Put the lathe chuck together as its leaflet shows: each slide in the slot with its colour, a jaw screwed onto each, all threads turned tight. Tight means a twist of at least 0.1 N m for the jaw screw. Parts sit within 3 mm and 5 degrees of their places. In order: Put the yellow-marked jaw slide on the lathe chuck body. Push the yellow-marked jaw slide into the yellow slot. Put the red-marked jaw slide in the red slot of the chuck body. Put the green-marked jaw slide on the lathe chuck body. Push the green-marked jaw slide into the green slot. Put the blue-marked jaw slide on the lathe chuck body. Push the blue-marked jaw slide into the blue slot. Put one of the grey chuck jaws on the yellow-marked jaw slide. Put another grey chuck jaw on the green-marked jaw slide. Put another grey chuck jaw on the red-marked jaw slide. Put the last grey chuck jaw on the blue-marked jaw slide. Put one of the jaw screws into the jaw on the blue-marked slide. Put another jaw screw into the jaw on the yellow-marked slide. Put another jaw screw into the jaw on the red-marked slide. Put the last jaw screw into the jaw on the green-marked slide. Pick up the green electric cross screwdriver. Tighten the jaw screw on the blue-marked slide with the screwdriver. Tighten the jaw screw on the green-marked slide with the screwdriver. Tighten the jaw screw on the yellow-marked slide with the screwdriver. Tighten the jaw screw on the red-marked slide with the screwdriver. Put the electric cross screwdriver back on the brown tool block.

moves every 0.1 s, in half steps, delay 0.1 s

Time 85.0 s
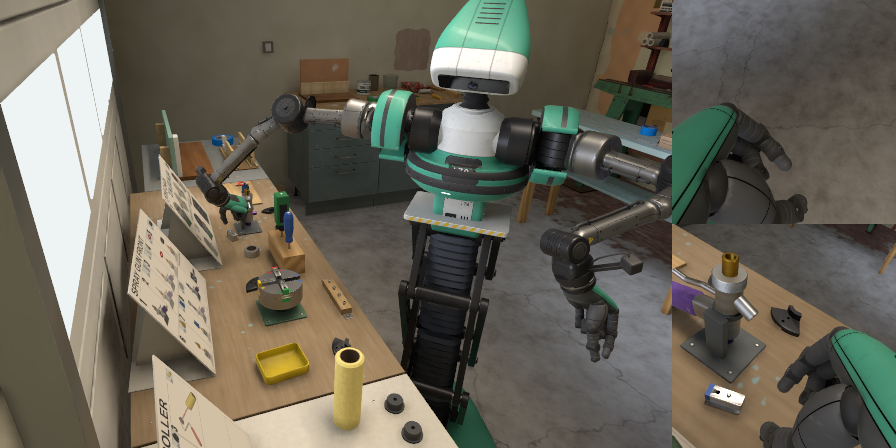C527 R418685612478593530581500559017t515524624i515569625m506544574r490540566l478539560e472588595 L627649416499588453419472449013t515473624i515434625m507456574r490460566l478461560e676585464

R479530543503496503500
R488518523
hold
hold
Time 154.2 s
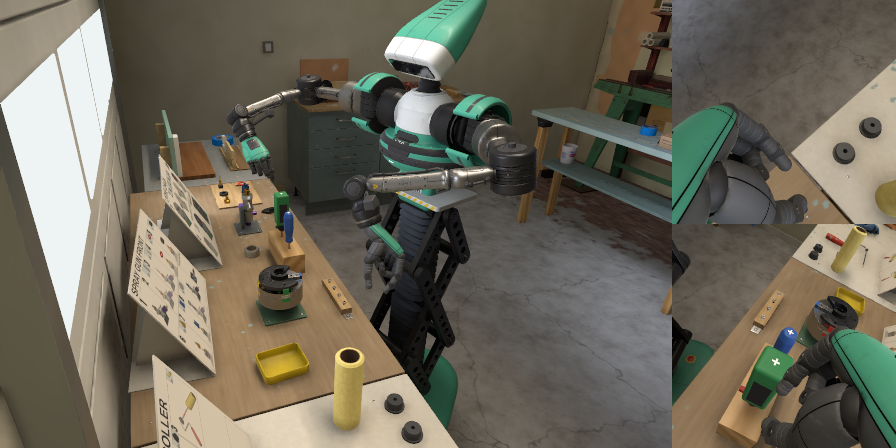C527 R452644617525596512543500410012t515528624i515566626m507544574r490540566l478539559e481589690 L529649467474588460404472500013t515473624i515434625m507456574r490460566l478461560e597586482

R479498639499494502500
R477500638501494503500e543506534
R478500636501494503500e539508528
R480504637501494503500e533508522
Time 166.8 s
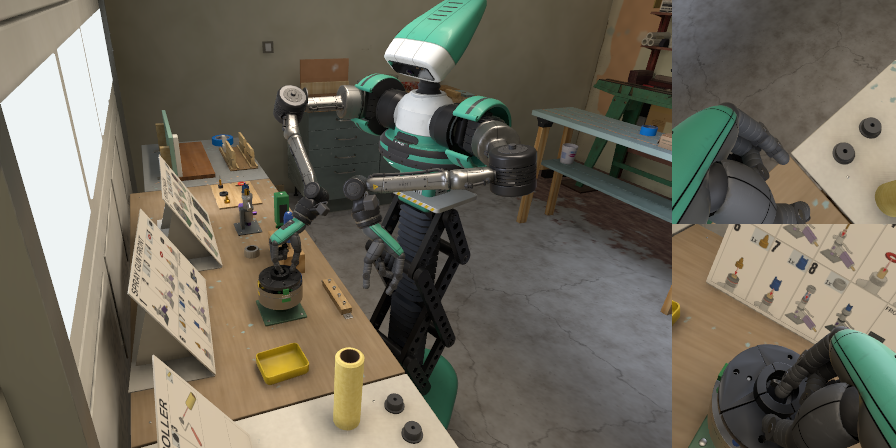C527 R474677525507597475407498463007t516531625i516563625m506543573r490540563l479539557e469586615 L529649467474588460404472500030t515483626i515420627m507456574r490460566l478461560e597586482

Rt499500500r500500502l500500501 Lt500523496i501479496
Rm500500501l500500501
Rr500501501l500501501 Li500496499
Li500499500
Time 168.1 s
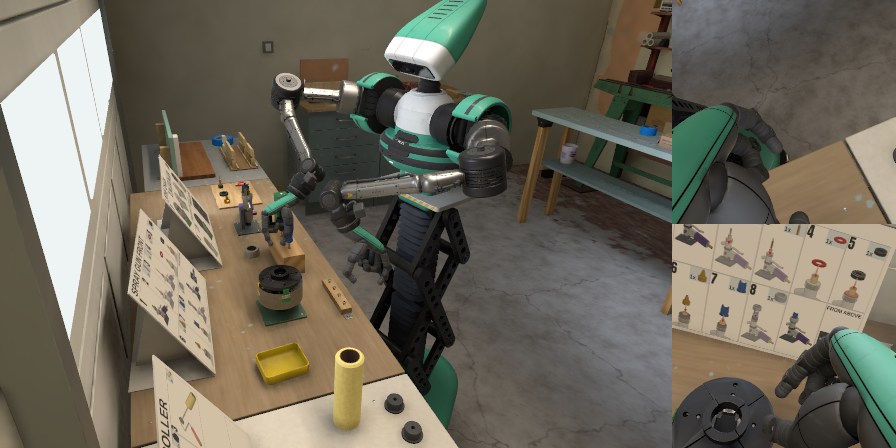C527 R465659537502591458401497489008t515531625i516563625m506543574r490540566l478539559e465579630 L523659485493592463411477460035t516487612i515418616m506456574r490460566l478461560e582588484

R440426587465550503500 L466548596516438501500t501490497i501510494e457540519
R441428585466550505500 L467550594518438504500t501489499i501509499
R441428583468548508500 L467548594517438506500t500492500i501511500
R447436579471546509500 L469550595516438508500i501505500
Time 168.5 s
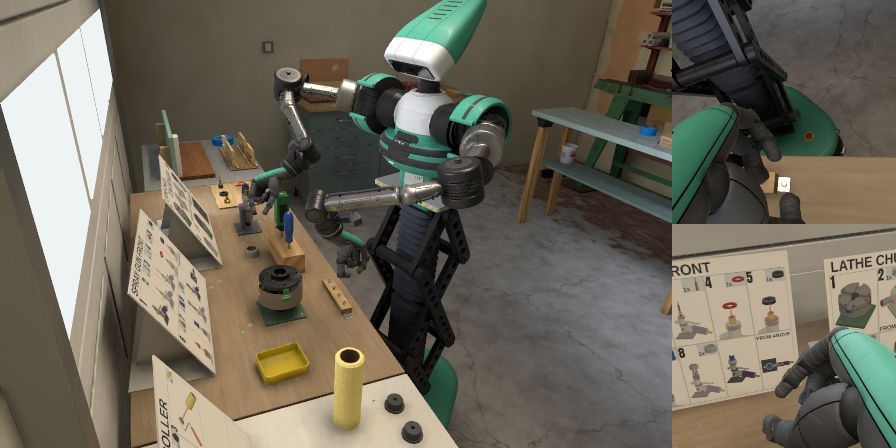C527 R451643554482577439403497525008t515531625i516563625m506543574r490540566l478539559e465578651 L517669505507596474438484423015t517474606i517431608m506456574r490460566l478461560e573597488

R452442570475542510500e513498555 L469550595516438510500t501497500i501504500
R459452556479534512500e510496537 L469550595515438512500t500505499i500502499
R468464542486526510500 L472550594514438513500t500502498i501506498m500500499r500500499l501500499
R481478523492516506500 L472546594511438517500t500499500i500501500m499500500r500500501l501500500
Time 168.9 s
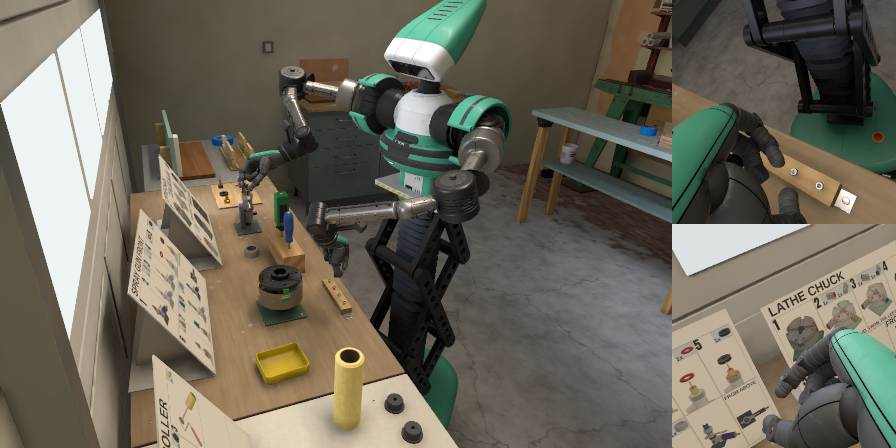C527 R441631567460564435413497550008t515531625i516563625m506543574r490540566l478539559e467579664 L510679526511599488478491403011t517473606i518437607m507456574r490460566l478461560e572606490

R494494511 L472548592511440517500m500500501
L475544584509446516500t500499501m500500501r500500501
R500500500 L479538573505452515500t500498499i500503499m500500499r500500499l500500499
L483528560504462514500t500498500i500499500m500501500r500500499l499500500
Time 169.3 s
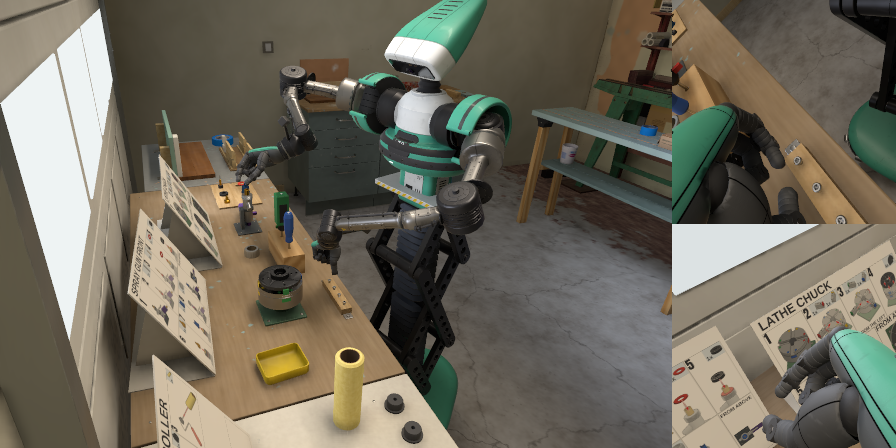C527 R440630569456562435416497554008t515531625i516563625m506543574r490540566l478539559e468579666 L504689544506600498519497402009t517471606i518437608m506456574r490460566l479461560e576613492

L487520544504472512500i500499500m500500501l500500501
L492512523502484507500m500500501l500500501
L497504508
hold
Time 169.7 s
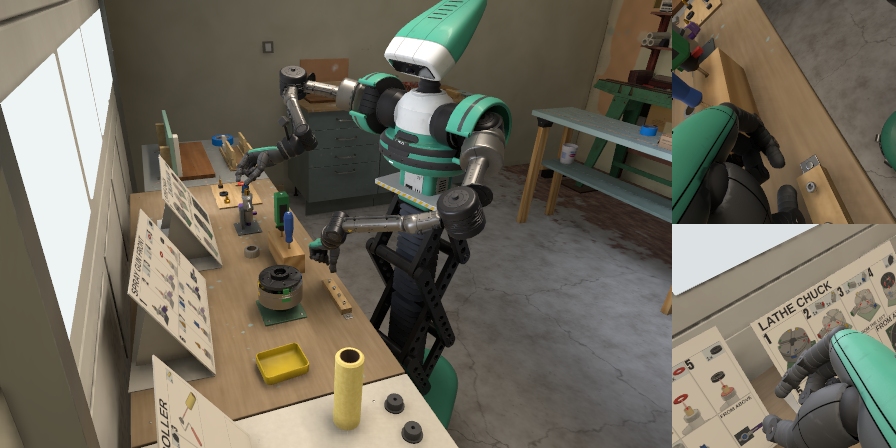C527 R440630569456562435416497554008t515531625i516563625m506543574r490540566l478539559e468579666 L502692552501600500536499407007t517469606i518437607m506457575r490460566l478461560e577617492

hold
L501518498501500503500e497502501
L500536500
L500546500
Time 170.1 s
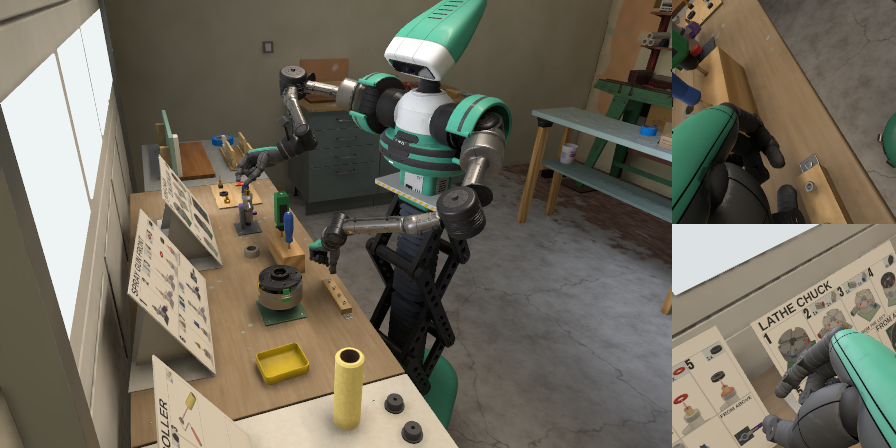C527 R440630569456562435416497554008t515531625i516563625m506543574r490540566l478539559e468579666 L502695552500600500536500407007t517469606i518437607m506457575r490460566l478461560e577617493

L500544500
L500538500
L500528500
L500516500
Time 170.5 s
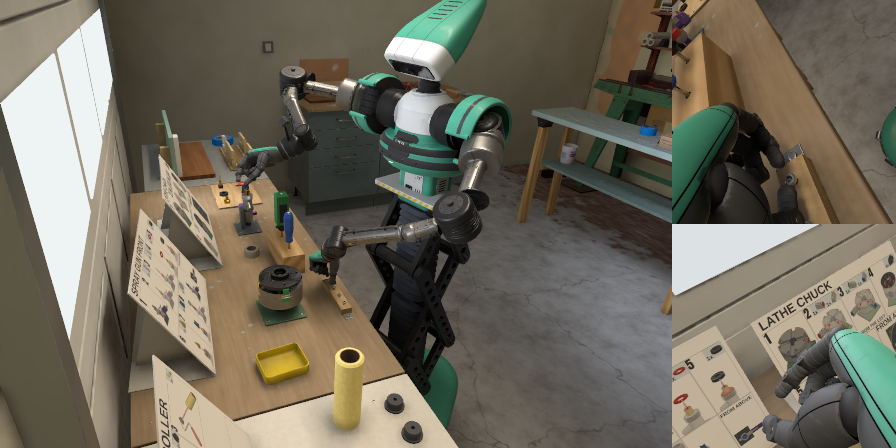C527 R439630569456562435416497554008t515531625i516563625m506543574r490540566l478539559e468579666 L501703552500600500536500407007t517469606i518437607m506457575r490460566l478461560e576621495

hold
L500500500
hold
Lt501501500
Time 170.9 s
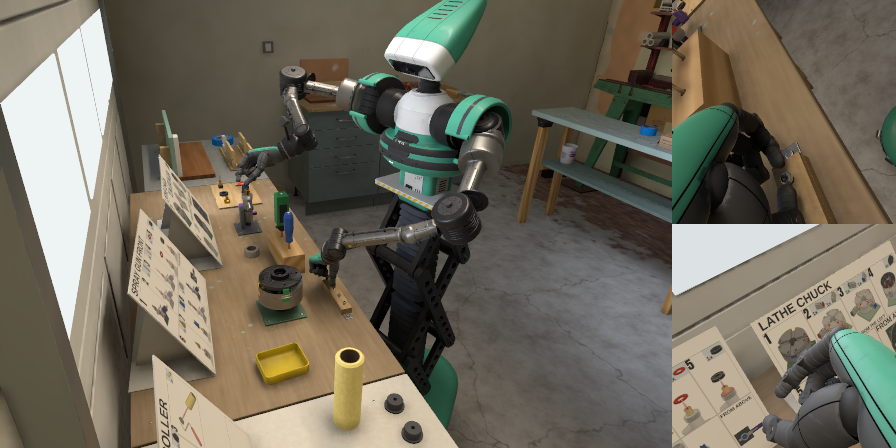C527 R440630569456562435416497554008t515531625i516563625m506543574r490540566l478539559e468579666 L501705552499600500536500407007t517469606i518437607m506457575r490460566l478461560e576622496

L503494499
L503490499
L503490499
L503494499
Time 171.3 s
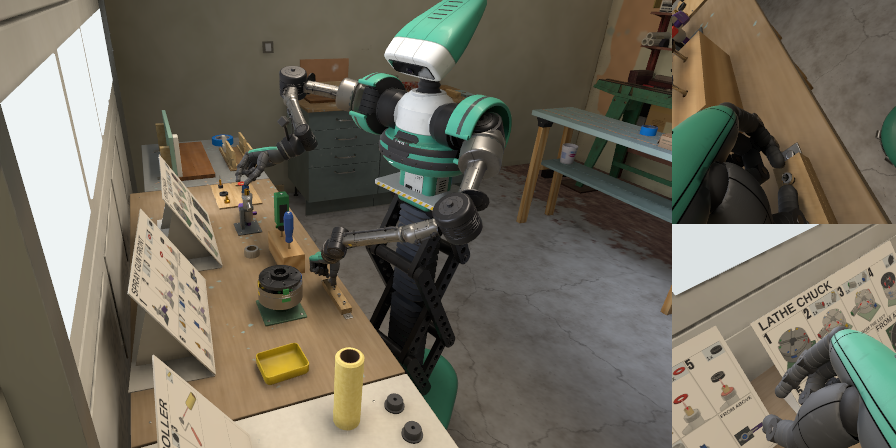C527 R440630569456562435416497554008t515531625i516563625m506543574r490540566l478539559e468579666 L502703552499600500536500407007t518469606i518437607m506457575r490460566l478461560e576622495

L503496499
hold
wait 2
Lt499495500i500505500
hold
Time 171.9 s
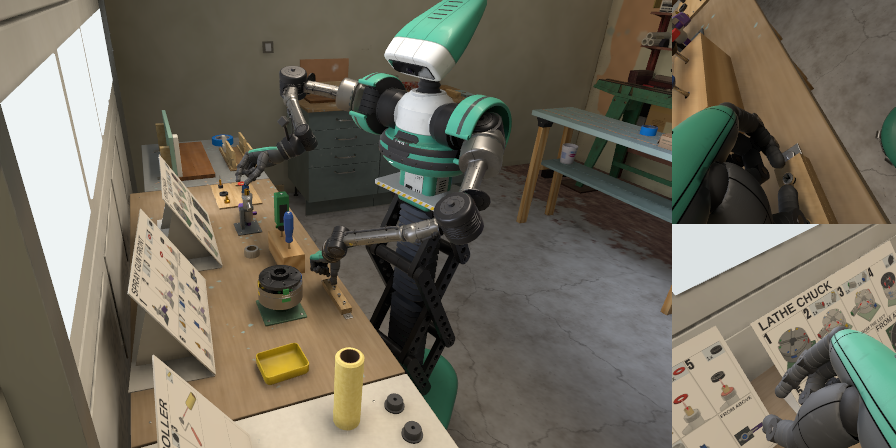C527 R439630569456562435416497554008t515531625i516563625m506543574r490540566l478539559e468579666 L502703552499600500536500407007t518469606i518437607m506457575r490460566l478461560e577621495

Li501505500
Lt500498500i500505500
Li500505500
Lt500498500i500505500
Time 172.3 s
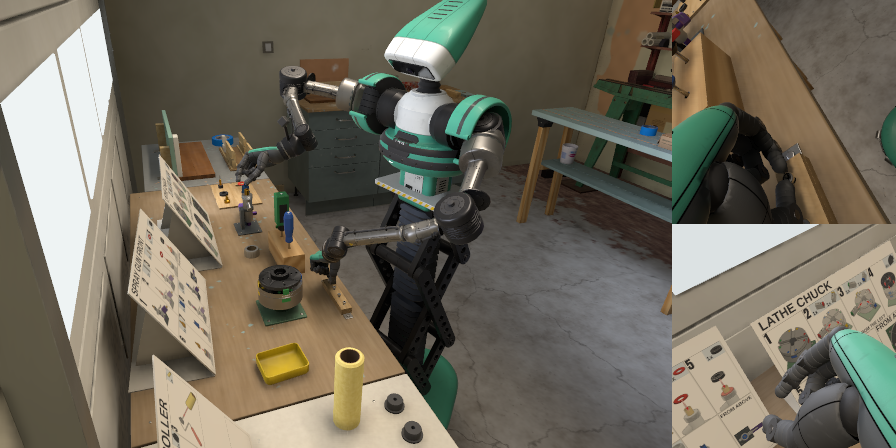C527 R440630569456562435416497554008t515531625i516563625m506543574r490540566l478539559e468579666 L502703552499600500536500407000t517464606i519443608m506457575r490460566l478461560e577621495

Lt500498500i500504500
Lt500497500i500503500
Lt500496500
Lt500496500
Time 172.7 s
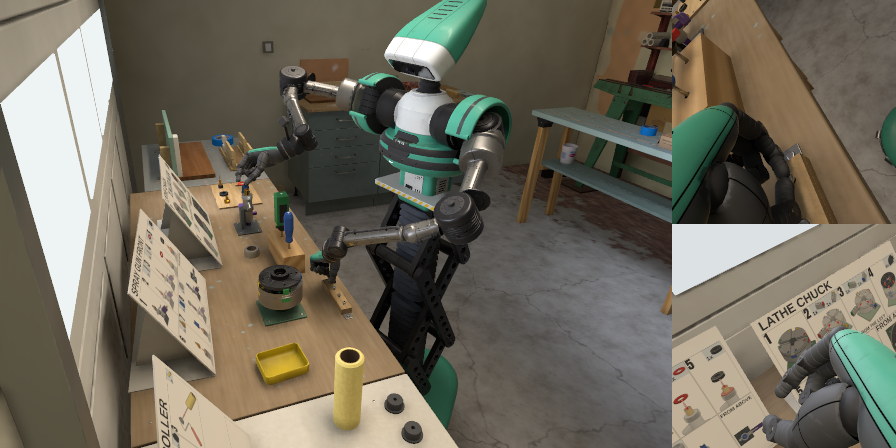C527 R440630569456562435416497554008t515531625i516563625m506543574r490540566l478539559e468579666 L502703552499600500536500407000t517462606i519448608m506457574r490460566l478461560e577621495

Lt500500499i500501499
Lt501499498i501503498m500500498r500500499l501500498
Lm500500497r500500498l501500497
Lm500500497r500500497
Lm500500497l500499498
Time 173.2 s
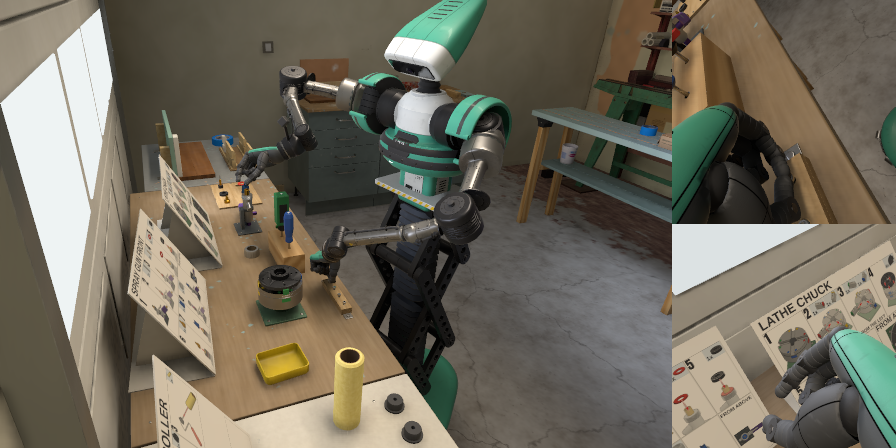C527 R440630569456562435416497554008t515531625i516563625m506543574r490540566l478539559e468579666 L502703552499600500536500407000t518461606i520449608m506457572r490460564l479461558e577621495

Lt500498500i500502499r500499498
hold
Ll500500499
Lt500498499
Lt500499499i500501499
Lt500503500i499496500m500500502r500500502l500500502
Lt500507502i499490500r500501503l501501503
Lt500508501i499489500m500501503r500501503
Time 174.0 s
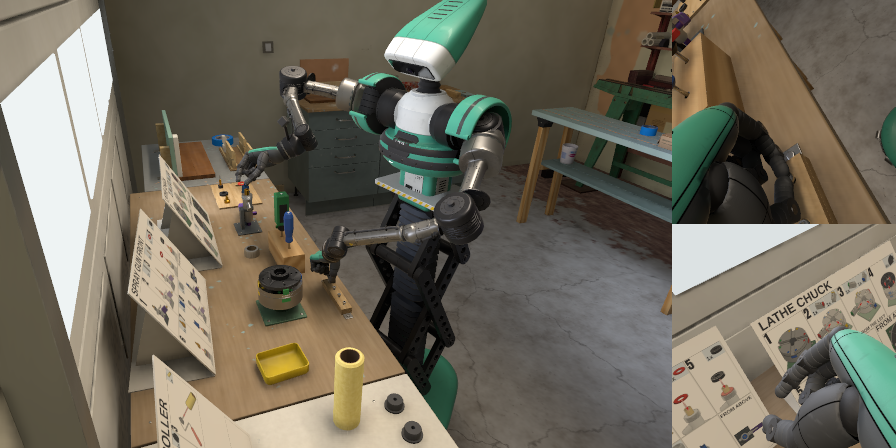C527 R440630569456562435416497554008t515531625i516563625m506543574r490540566l478539559e468579666 L502703552499600500536500407000t517462606i519447608m506457571r490459563l478460557e577621495

Lt500506500m500500502l500500502
Lm500500502r500500502l500500501
Ll500500501
hold
hold
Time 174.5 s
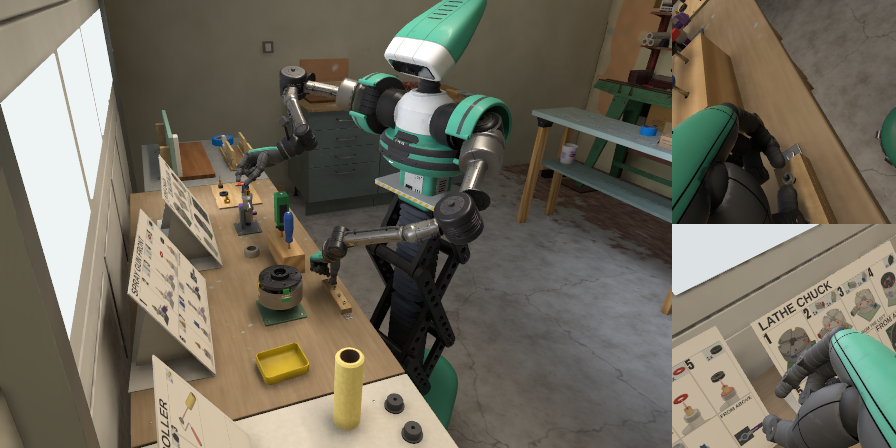C527 R440630569456562435416497554008t515531625i516563625m506543574r490540566l478539559e468579666 L502703552499600500536500407007t517469607i518437608m506457574r490460566l479461560e577621495

hold
L499500502t500495500i500505500
L499502502
Li500505500
Lt500498500i501505500
Li501505500
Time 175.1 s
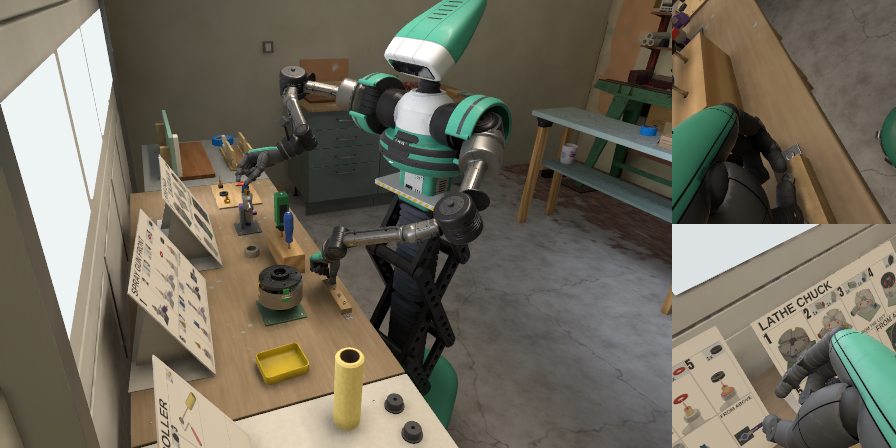C527 R439630569456562435416497554008t515531625i516563625m506543574r490540566l478539559e468579666 L502703552499600500536500407000t517465607i518442608m507457574r490460566l479461560e577622495

Lt500499500i501505500
Lt500498500i500504500
Lt500497500i499500500
Lt500496500i500499500
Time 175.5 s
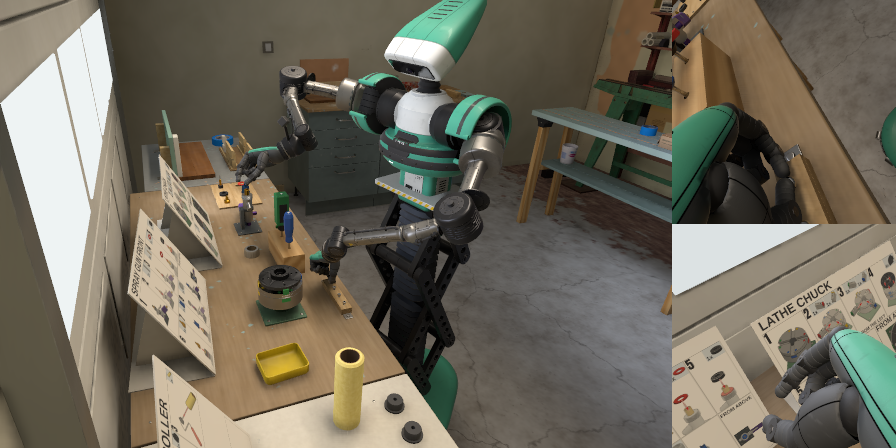C527 R440630569456562435416497554008t515531625i516563625m506543574r490540566l478539559e468579666 L502703552499600500536500407000t517463607i519447608m507457574r490460566l479461560e577622495

Lt500495500
Lt500500499i500502499
Lt500500499i500504499m500500498r500500498l500500498
Li500503499
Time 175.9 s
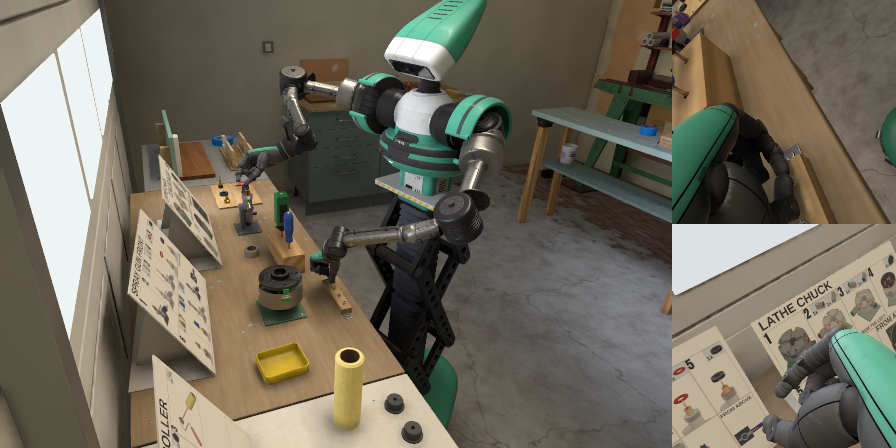C527 R440630569456562435416497554008t515531625i516563625m506543574r490540566l478539559e468579666 L502703552499600500536500407000t517460606i519446608m507457574r490460566l479461560e577622495

Lt500499500i501500500m500499500r500500499l501500500
Lt500500501i500498500m500500502r500500502l500500501
Lt500501501i500497500r500500502
Lt500506500i499493500l500500501
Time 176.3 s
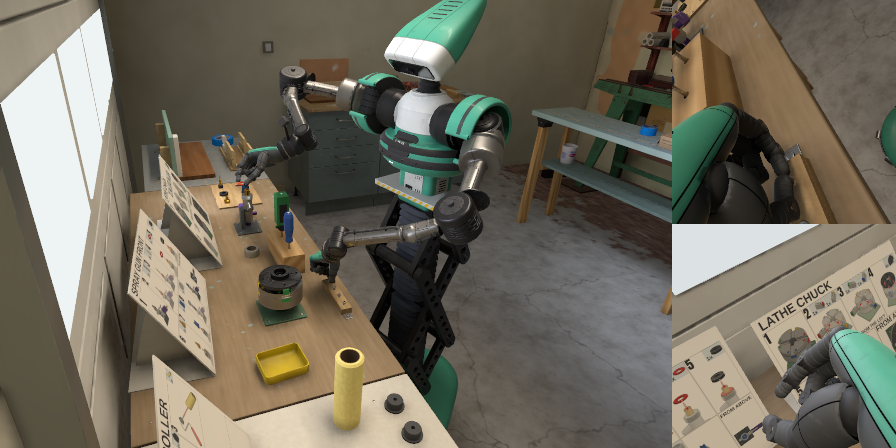C527 R439630569456562435416497554008t515531625i516563625m506543574r490540566l478539559e468579666 L502703552499600500536500407000t517460607i519445608m507457574r491460566l479461559e577622495

Lt500511501i499492500
Lt500509501
Lt500504500
Lt500500499
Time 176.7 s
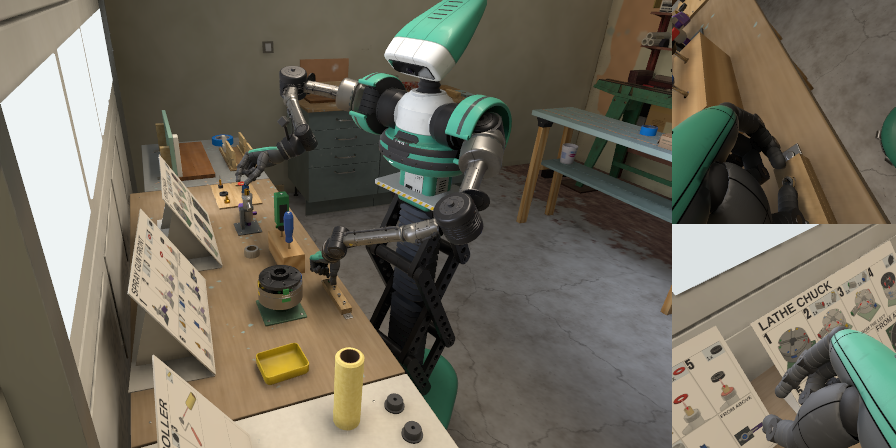C527 R440630569456562435416497554008t515531625i516563625m506543574r490540566l478539559e468579666 L502703552499600500536500407007t517470607i518437608m507457574r491460567l479461560e577622495

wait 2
L502502501
L502504501
L503504499
hold
L500500500
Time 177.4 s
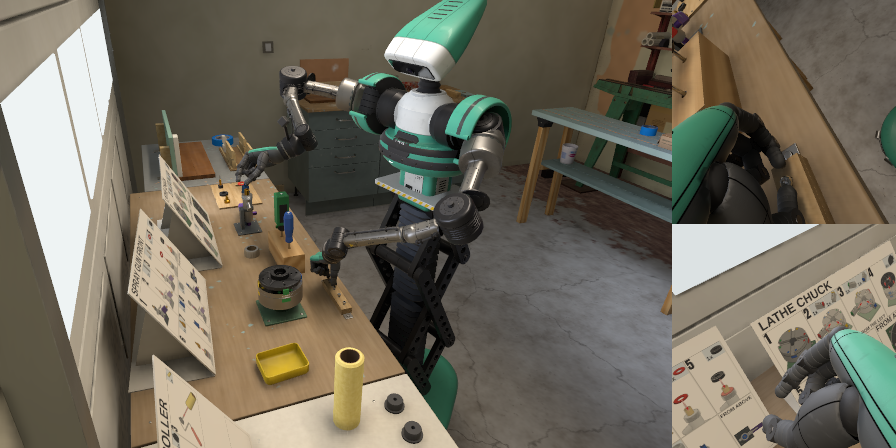C527 R440630569456562435416497554008t515531625i516563625m506543574r490540566l478539559e468579666 L502704552499600500536500407007t517469606i518437608m507457574r491460567l479461560e577622495

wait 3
Lt500495500i500506500
hold
Li500506499
Li501506499
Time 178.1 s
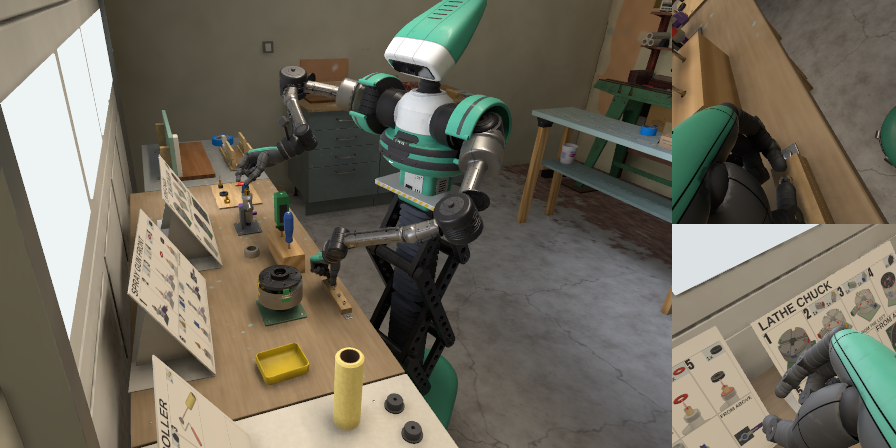C527 R440630569456562435416497554008t515531625i516563625m506543574r490540566l478539559e468579666 L502704552499600500536500407001t517465606i518441609m507457574r491460567l479461560e577622495

Lt500502500i501506499
Lt500501499i500502499m500500499r500500499l500500499
Lm500500498r500500497l500500498
Lt501496498i501502499m500500497l500500497
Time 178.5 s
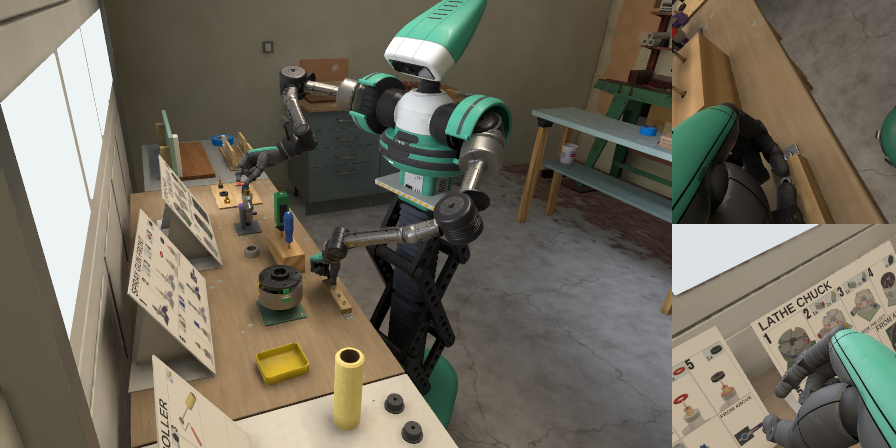C527 R440630569456562435416497554008t515531625i516563625m506543574r490540566l478539559e468579666 L502704552499600500536500407000t517467607i519446608m507457574r491460566l479461560e577622495

Lr500500497
Li500502499m500500498r499499498l500499498
Lt500498499m500499498
Lr500499499
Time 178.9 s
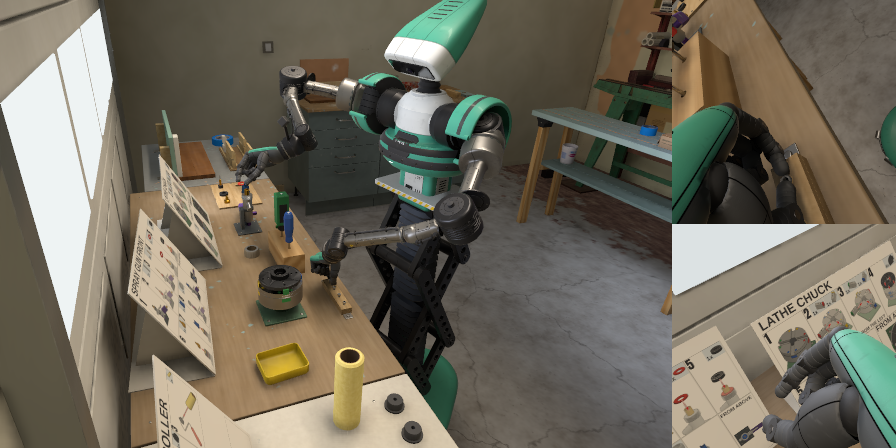C527 R440630569456562435416497554008t515531625i516563625m506543574r490540566l478539559e468579666 L502704552499600500536500407000t518466606i519445608m507457571r490460563l479461556e577622495

hold
hold
L494474494
L484450484
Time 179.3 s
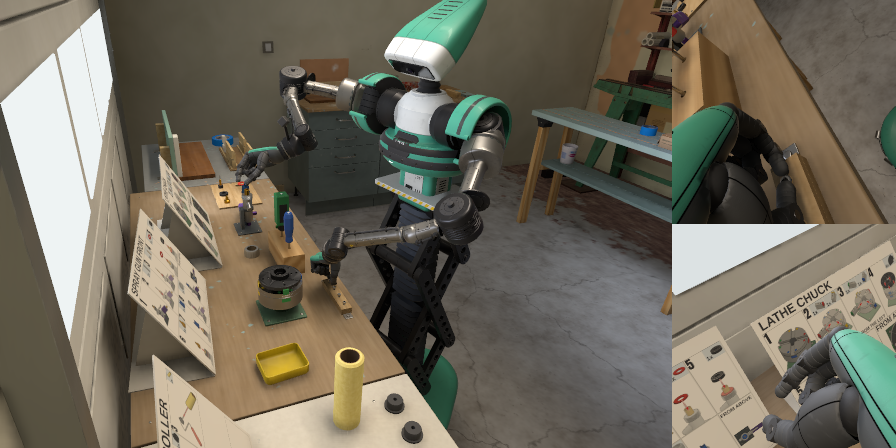C527 R440630569456562435416497554008t515531625i516563625m506543574r490540566l478539559e468579666 L502704552499600500536500407000t518466606i519445608m507456570r490459562l478460556e577622495

L468432465
L453428448e484464490
L439422432e474462495
L432420428501500498500e468466501
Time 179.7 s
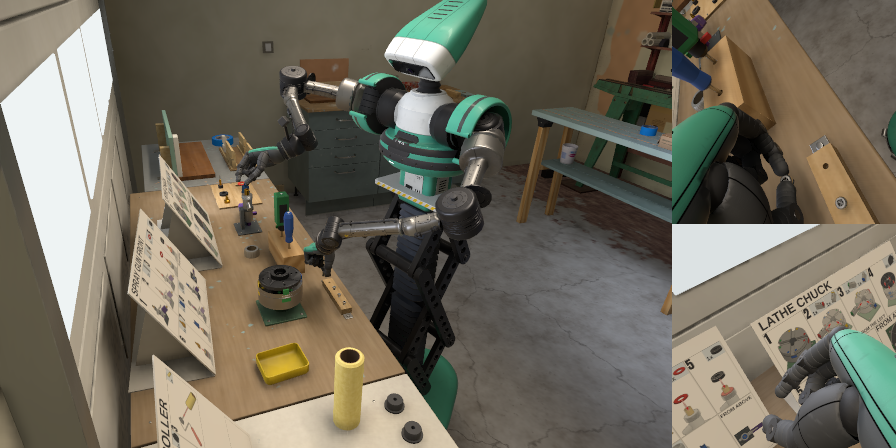C527 R440630569456562435416497554008t515531625i516563625m506543574r490540566l478539559e468579666 L496692545499600500536500407000t518466606i519445608m507456570r490459562l478460556e576617493

L435430431e466472507
L444442440
L458466456
L474490472
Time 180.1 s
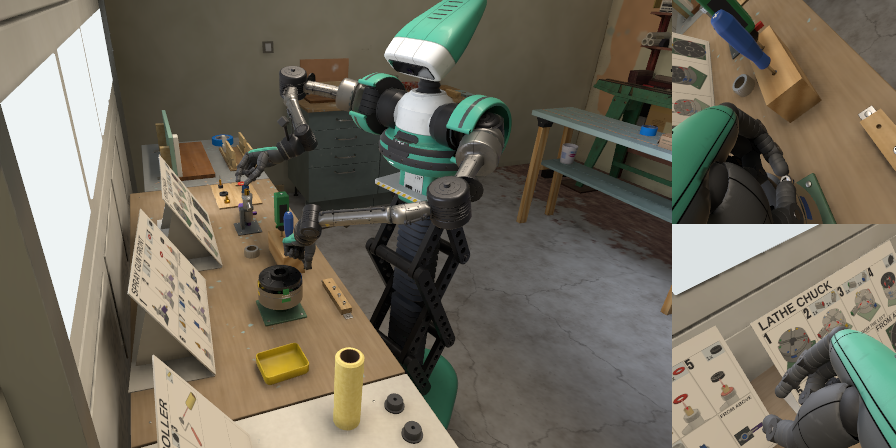C527 R439630569456562435416497554008t515531625i516563625m506543574r490540566l478539559e468579666 L483677531500600501536501407000t518466606i519445608m507456570r490459562l478460556e569611494

L486502485
hold
hold
hold
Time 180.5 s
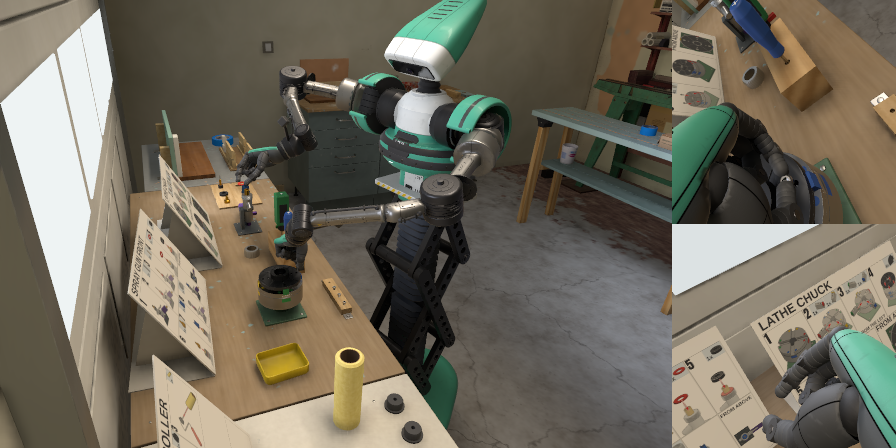C527 R439630569456562435416497554008t515531625i516563625m506543574r490540566l478539559e468579666 L480676527500600501536501407000t518466606i519445608m507456570r490459562l478460556e566610496

L497502503
L494504504
L494508504
L497510501
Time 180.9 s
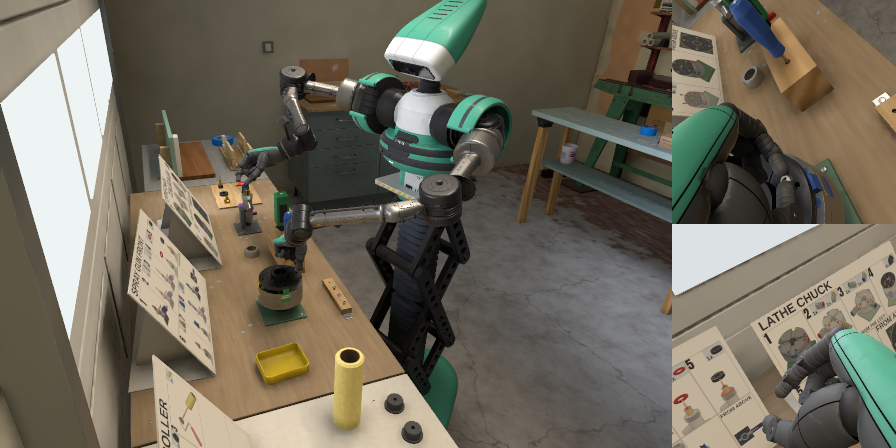C527 R440630569456562435416497554008t515531625i516563625m506543574r490540566l478539559e468579666 L479677528500600501536501407000t518466606i519445608m507456570r490459562l478460556e565611496

L498508499
L497506501
L499504502
L500504500
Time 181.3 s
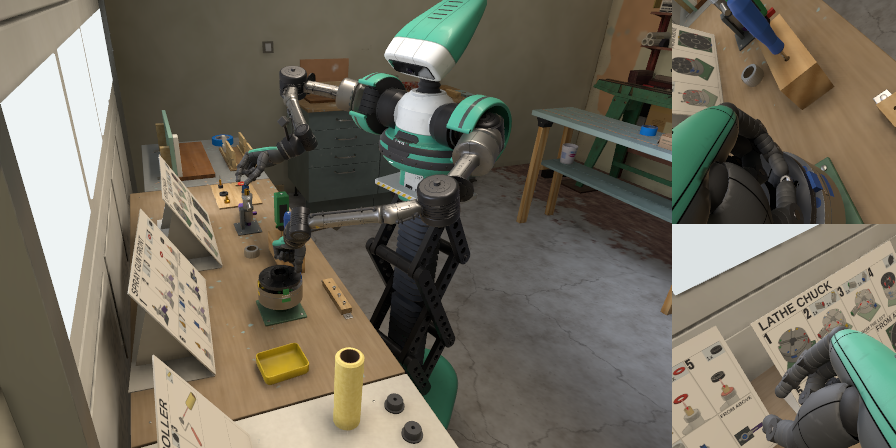C527 R440630569456562435416497554008t515531625i516563625m506543574r490540566l478539559e468579666 L478678528500600501536501407000t518466606i519445608m507456570r490459562l478460556e564612497

L500506500
hold
hold
L499494502
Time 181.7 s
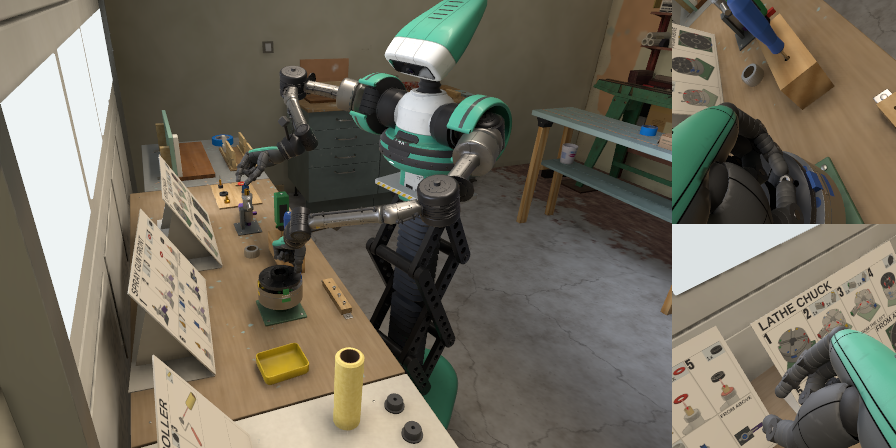C527 R440630569456562435416497554008t515531625i516563625m506543574r490540566l478539559e468579666 L478678528500600501536501407000t518466606i519445608m507456570r490459562l478460556e564612497

L499484502
L500484500
hold
hold
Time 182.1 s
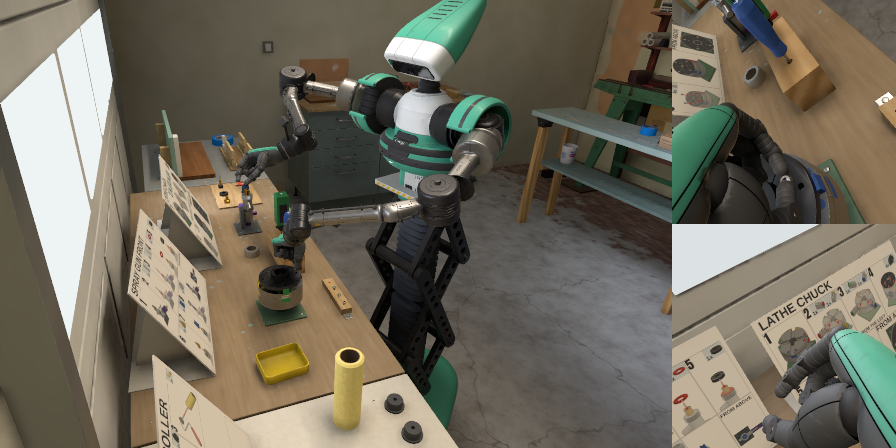C527 R439630569456562435416497554008t515531625i516563625m506543574r490540566l478539559e468579666 L478676528500600500536501407000t518466606i519445608m507456570r490459562l478460556e564611497

hold
hold
L501502498
L501506498
L500508500
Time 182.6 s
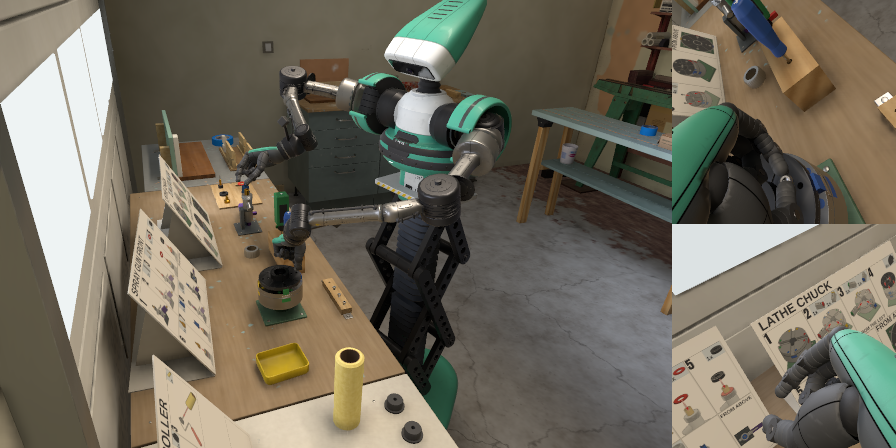C527 R439630569456562435416497554008t515531625i516563625m506543574r490540566l478539559e468579666 L478676528500600501536501407000t518466606i519445608m507456570r490459562l478460556e565611497

L499508502
L497506501
L497506501
L499504502
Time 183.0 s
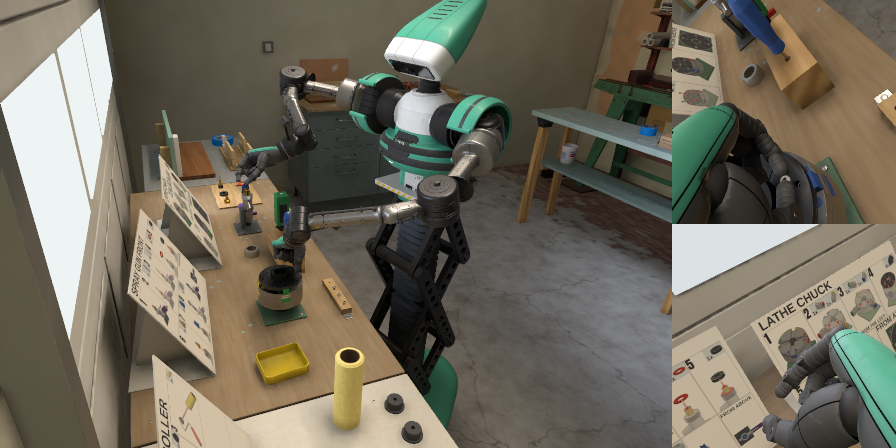C527 R440630569456562435416497554008t515531625i516563625m506543574r490540566l478539559e468579666 L478678528500600501536501407000t518466606i519445608m507456570r490459562l478460556e564612497

hold
hold
hold
L500496500
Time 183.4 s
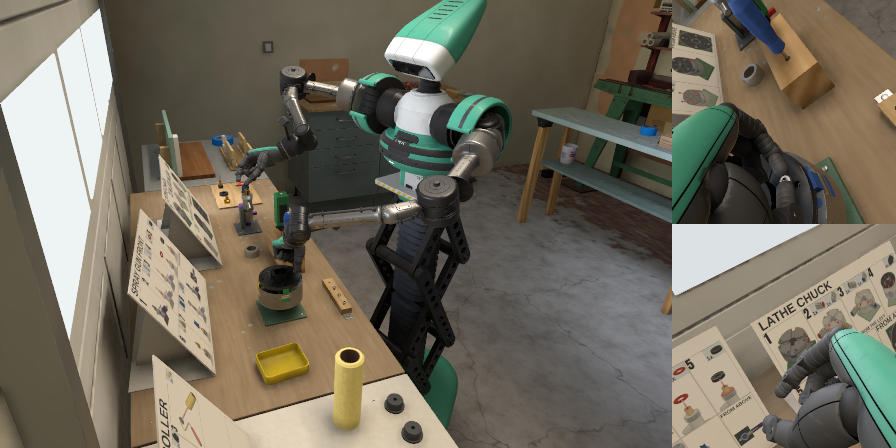C527 R440630569456562435416497554008t515531625i516563625m506543574r490540566l478539559e468579666 L478678528500600501536501407000t518466606i519445608m507456570r490459562l478460556e564612497

L500490500
L500486500
L500486500
L500490500
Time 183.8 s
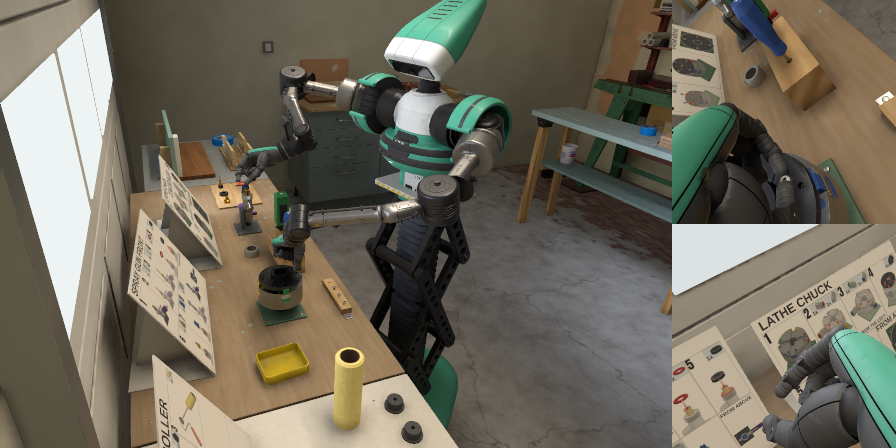C527 R439630569456562435416497554008t515531625i516563625m506543574r490540566l478539559e468579666 L478676528500600501536501407000t518466606i519445608m507456570r490459562l478460556e564611497

hold
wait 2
L503502499
L505506498
L505510498
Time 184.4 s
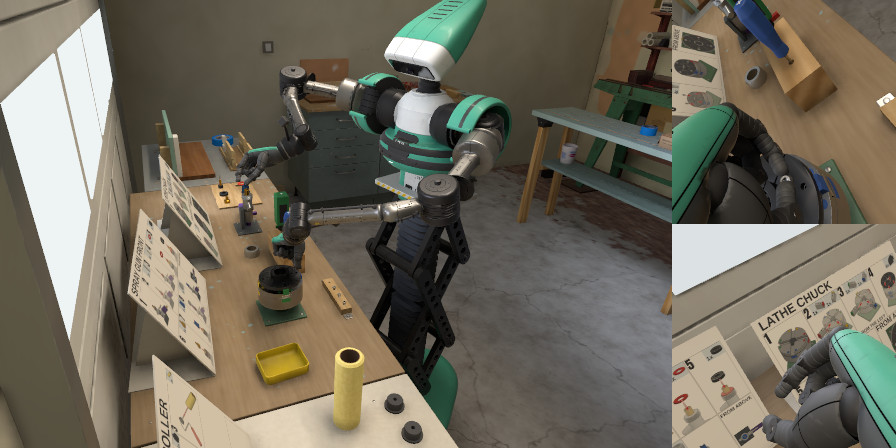C527 R439630569456562435416497554008t515531625i516563625m506543574r490540566l478539559e468579666 L478676528500600501536501407000t518466606i519445608m507456570r490459562l478460556e564611497

L502510501
L499508502
L497506501
L499506502
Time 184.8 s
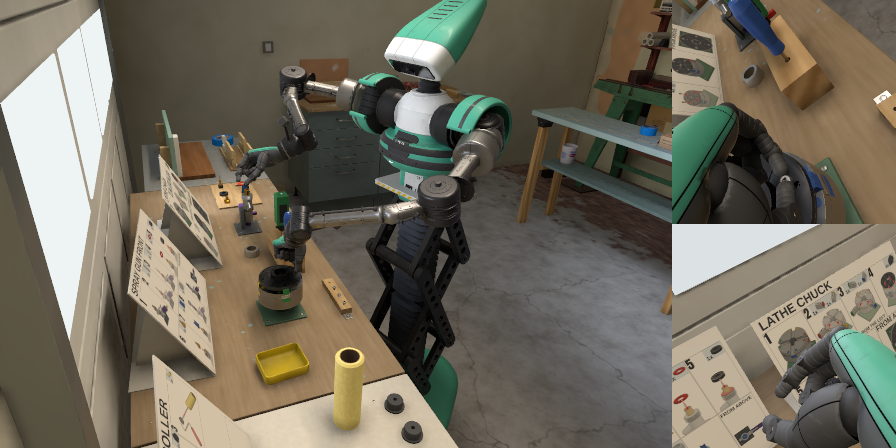C527 R440630569456562435416497554008t515531625i516563625m506543574r490540566l478539559e468579666 L478678528500600501536501407000t518466606i519445608m507456570r490459562l478460556e565612497

L499504502
hold
hold
hold
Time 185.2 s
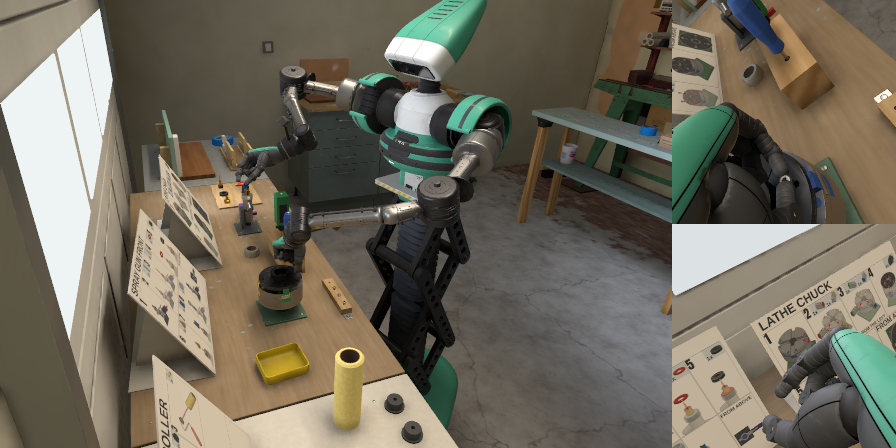C527 R440630569456562435416497554008t515531625i516563625m506543574r490540566l478539559e468579666 L478678528500600501536501407000t518466606i519445608m507456570r490459562l478460556e564612497

L500498500e499490497
L500492500
L500486500
L500484500
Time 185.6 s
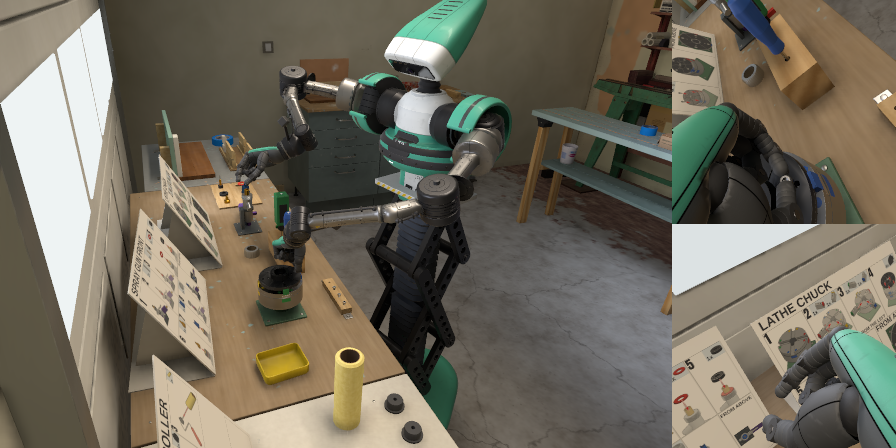C527 R439630569456562435416497554008t515531625i516563625m506543574r490540566l478539559e468579666 L478678528500600500536501407000t518466606i519445608m507456570r490459562l478460556e564611497

hold
hold
hold
L501502503
L501504503
